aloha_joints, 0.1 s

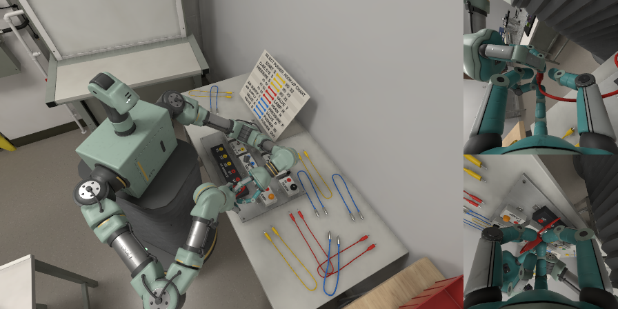R joints 82 28 -75 126 -125 91 94, 393 21 152, 7 47 -88, -92 37 12, 9, tips 0 -15 131, 9 6 131, -10 7 131. L joints 52 25 -38 90 -102 121 131, 412 39 170, -54 -75 -38, -55 66 -52, 29, tips 0 23 146, 19 -11 147, -19 -11 147. Torso joints 325. Base. Camera 564 -352 1044, -23 52 -82, 91 41 0
[0.911, 0.442, -0.655, 1.576, -1.777, 2.114, 2.293, 0.20, 0.000, 0.023, 0.146, 0.019, -0.011, 0.147, -0.019, -0.011, 0.147, 1.424, 0.484, -1.301, 2.199, -2.175, 1.594, 1.634, 0.07, 0.000, -0.015, 0.131, 0.009, 0.006, 0.131, -0.010, 0.007, 0.131, 0.325, 0.000, 0.000, 0.000]

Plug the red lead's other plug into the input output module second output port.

[0.909, 0.438, -0.663, 1.586, -1.775, 2.101, 2.230, 0.13, 0.000, 0.016, 0.147, 0.012, -0.008, 0.147, -0.013, -0.007, 0.147, 1.424, 0.484, -1.301, 2.199, -2.175, 1.594, 1.634, 0.00, 0.000, -0.008, 0.126, 0.009, 0.001, 0.129, -0.010, 0.001, 0.130, 0.325, 0.000, 0.000, 0.000]
